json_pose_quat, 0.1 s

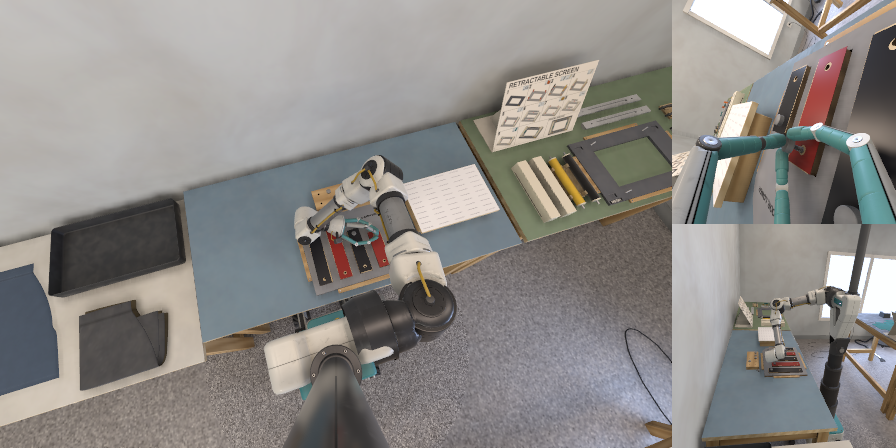R 345 -288 46, -35 -88 -33, 17 28 -94, 8, tips 0 -4 196, 12 4 198, -14 5 198. Base. Camera 30 -22 1138, 34 -11 -93, -30 -95 0
{"arm": {"position": [0.345, -0.288, 0.046], "rotation": [0.095, -0.177, -0.795, 0.572], "gripper": 0.008, "thumb": [0.000, -0.004, 0.196], "index": [0.012, 0.004, 0.198], "middle": [-0.014, 0.005, 0.198]}, "base": [0.000, 0.000, 0.000]}

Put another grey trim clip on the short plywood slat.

{"arm": {"position": [0.345, -0.287, 0.042], "gripper": 0.000, "thumb": [0.000, 0.002, 0.194], "index": [-0.011, -0.002, 0.190], "middle": [0.008, 0.000, 0.190]}}
